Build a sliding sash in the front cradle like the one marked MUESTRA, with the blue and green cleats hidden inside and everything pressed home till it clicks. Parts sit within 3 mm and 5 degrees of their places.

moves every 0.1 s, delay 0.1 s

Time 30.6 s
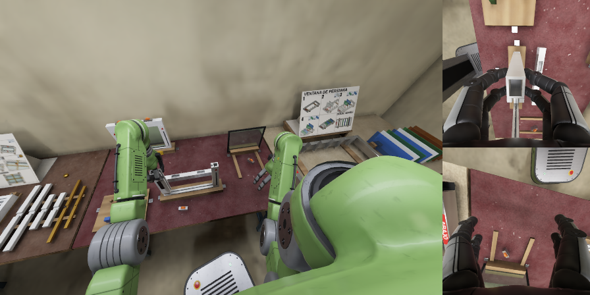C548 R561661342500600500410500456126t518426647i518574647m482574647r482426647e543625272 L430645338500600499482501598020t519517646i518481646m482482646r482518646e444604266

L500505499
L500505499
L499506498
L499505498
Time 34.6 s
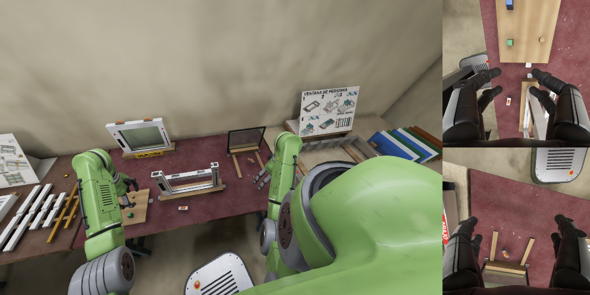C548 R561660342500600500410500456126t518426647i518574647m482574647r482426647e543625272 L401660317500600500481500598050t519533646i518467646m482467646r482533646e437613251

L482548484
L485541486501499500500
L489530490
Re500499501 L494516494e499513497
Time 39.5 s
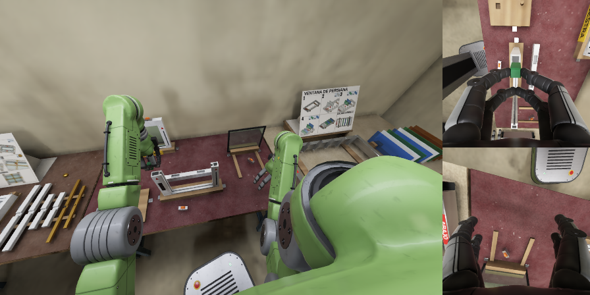C548 R561660342500600500410500456126t518426647i518574647m482574647r482426647e543624272 L439624342500600499481501598011t519512646i518485646m482495643r482504643e447588270

L553500518e521495515
L553500517e522496516
L553502515
L554504512
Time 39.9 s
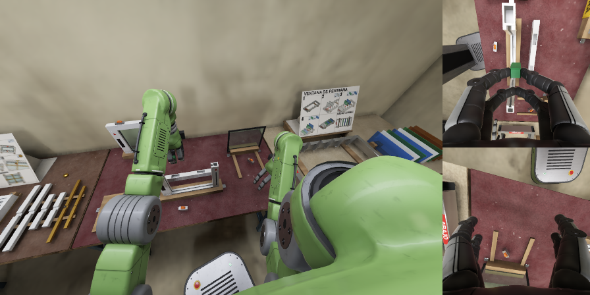C548 R561660342500600500410500456126t518426647i518574647m482574647r482426647e543624272 L461624349500600499481501598011t519512646i518485646m482495643r482504643e456587277

L554506508e525502510
L554508503
L555510499
L553512497e525507503
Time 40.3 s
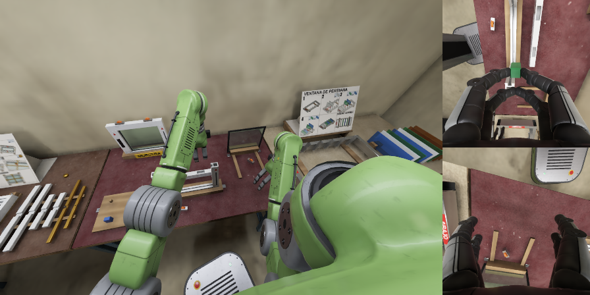C548 R561660342500600500410500456126t518426647i518574647m482574647r482426647e543624272 L482628352500600499481501598011t519512646i518485646m482495643r482504643e464587280

L545510497e521503502
L533508497
L517505497
hold
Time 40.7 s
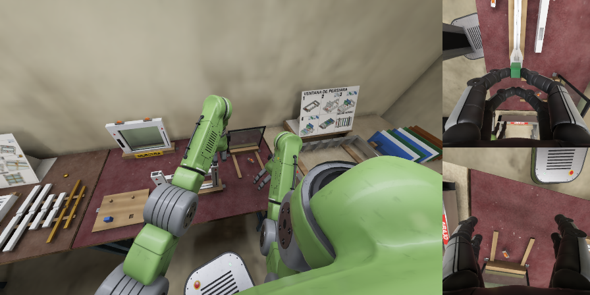C548 R561660342500600500410500456126t518426647i518574647m482574647r482426647e542624272 L499632351500600499481501598011t519512646i518485646m482495643r482504643e474589281

hold
hold
L499499499
L500499499
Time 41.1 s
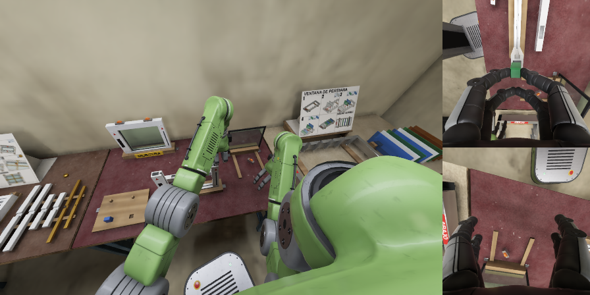C548 R561660342500600500410500456126t518426647i518574647m482574647r482426647e543624272 L499632351500600500481500598011t519512646i518485646m482495643r482504643e474590281

hold
hold
hold
L499500499
L499501500500501500500
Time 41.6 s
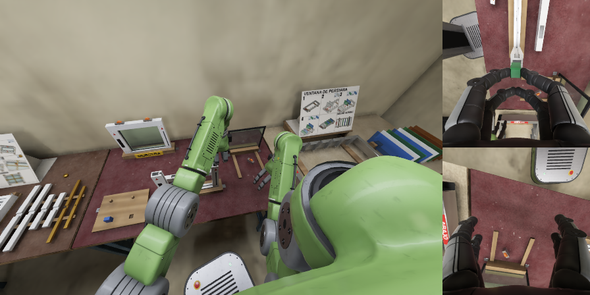C548 R561660342500600500410500456126t518426647i518574647m482574647r482426647e543624272 L499632352500600500481500598011t519512646i518485646m482495643r482504643e474590281

L500502500
L500504499
L499504499
L499505499
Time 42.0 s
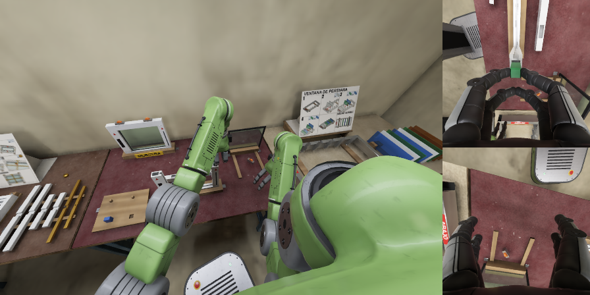C548 R561660342500600500410500456126t518426647i518574647m482574647r482426647e543624272 L500633352500600499482501598011t519512646i518485646m482495643r482504643e474591282

L499505498
L499505498
L500505498
L500505498
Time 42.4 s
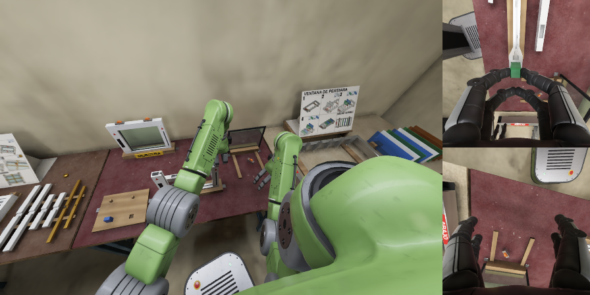C548 R561660342500600500410500456126t518426647i518574647m482574647r482426647e543624272 L499635352500600500482500598011t519512646i518485646m482495643r482504643e474592282

L500505499
L499505499
L499505498
L500506498
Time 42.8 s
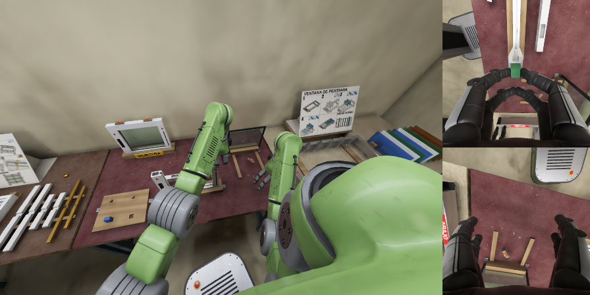C548 R561660342500600500410500456126t518426647i518574647m482574647r482426647e543624272 L499638352500600500482500598011t519512646i518485646m482495643r482504643e474593282

L500505498
L499499498
L500499499
Li501537478m500527483r500473483
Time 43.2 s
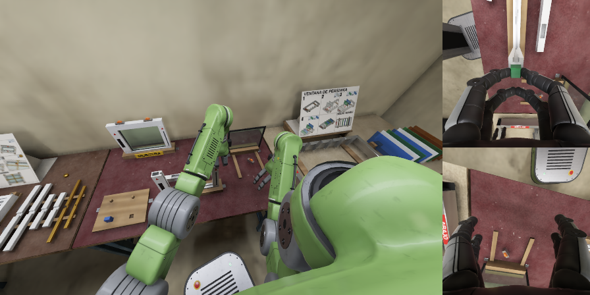C548 R561660342500600500410500456126t518426647i518574647m482574647r482426647e543624272 L499639352500600499482501598011t519512646i518486646m482495643r482504643e474594282

hold
hold
hold
L500498498t499480490i501530484m500522487r500478487
